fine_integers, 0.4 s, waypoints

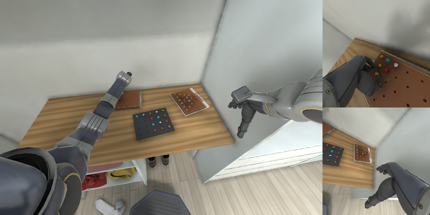R 390 -181 297, 0 0 -100, 100 2 0, 96, tips 15 -12 123, 21 106 124, 4 106 125, -13 107 122, -28 104 102. L 635 433 23, 0 0 -100, -11 -99 0, 2, tips 19 -34 106, 20 -57 108, 7 -45 62, -11 -43 56, -22 -42 51. Base. Camera 111 15 620, 65 13 -75, 19 -98 0
38976,-18065,29704,-21994,-22386,-17,9600,1495,-1205,12306,2111,10566,12424,395,10633,12532,-1255,10669,12162,-2815,10437,10222,63517,43317,2251,-31344,1672,75,193,1922,-3420,10605,1993,-5708,10784,673,-4518,6227,-1053,-4304,5589,-2198,-4203,5106,0,0,0

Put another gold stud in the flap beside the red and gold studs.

39029,-18034,29802,-22027,-22415,68,9600,1492,-1200,12307,2112,10562,12425,393,10631,12533,-1256,10666,12164,-2816,10434,10224,63517,43317,1451,-31344,1674,61,0,2063,-4426,10110,2077,-4711,10177,675,-4521,6219,-1074,-4336,5558,-2088,-4022,5179,-70,-6,2
